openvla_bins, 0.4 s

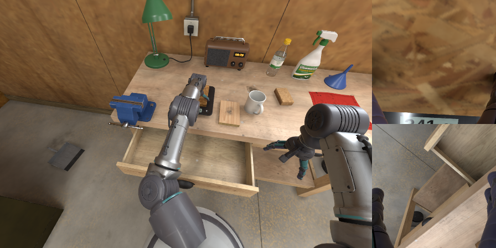R 255 96 410, 0 58 81, -57 -67 48, 83, tips 0 -50 96, 8 49 97, -8 49 97. L 62 -134 826, 6 27 96, 98 15 -10, 83, tips 0 54 93, 8 -54 94, -8 -54 93. Camera 1506, 0 -58 -81

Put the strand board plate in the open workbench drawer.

128 128 128 128 128 128 255 128 128 128 128 128 128 128 128 128 110 147 113 125 128 128 252 128 128 128 128 128 128 128 128 128
